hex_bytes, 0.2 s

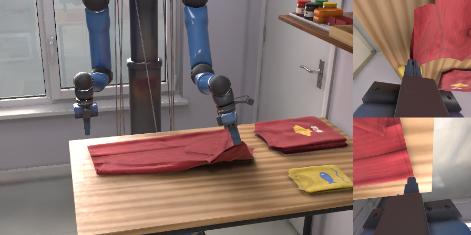R -368 852 1853, 0 100 0, -96 0 -28, 0. L 231 780 1623, 32 94 -10, 12 6 99, 2. Base. Camera 944, 0 39 92, 100 -1 0

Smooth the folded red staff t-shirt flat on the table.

800800800800800800FFF7FA8227DD800800800FFF800800800
